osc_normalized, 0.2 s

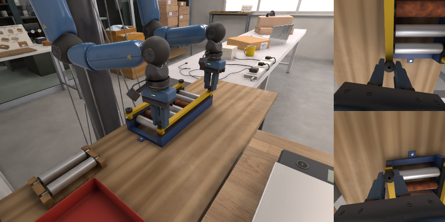R 442 -129 96, 0 0 -100, -100 -4 0, 24. L 448 210 96, 0 -1 -100, -98 20 0, 26. Base. Camera 766 -497 435, -54 66 -52, 79 61 -4

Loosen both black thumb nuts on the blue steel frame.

[0.000, 0.000, 0.000, 0.001, 0.000, 0.721, 0.69, 0.000, 0.000, 0.000, 0.007, -0.005, 0.719, 0.68, 0.000, 0.000, 0.000]
